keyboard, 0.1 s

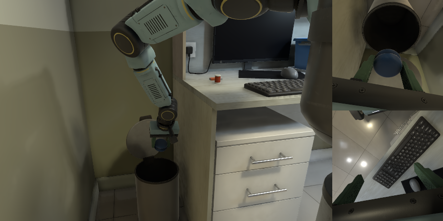R 534 -99 680, 0 100 0, -89 0 45, 110. L -31 437 843, -16 89 42, -98 -9 -19, 54. Camera 871, -1 32 95, 100 2 0

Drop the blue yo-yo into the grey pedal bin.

L> a4 f20 w1 i1 x10
